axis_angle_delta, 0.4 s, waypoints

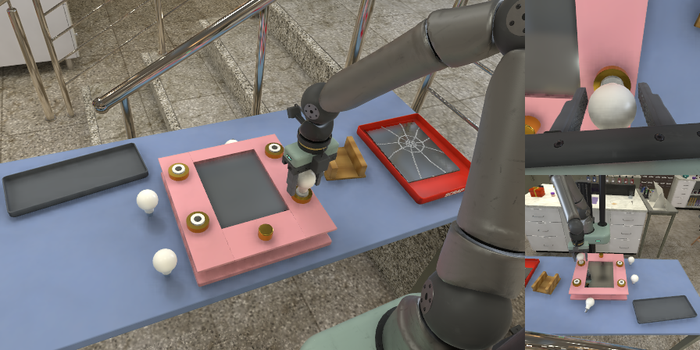R 442 19 965, -1 -1 -100, 11 -99 0, 60. Base. Camera -72 414 1626, 62 -34 -71, -41 -91 8

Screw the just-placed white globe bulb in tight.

rotation: 0.00 0.00 1.00 6.5; gripper: 4.3
base: 0.0 0.0 0.0
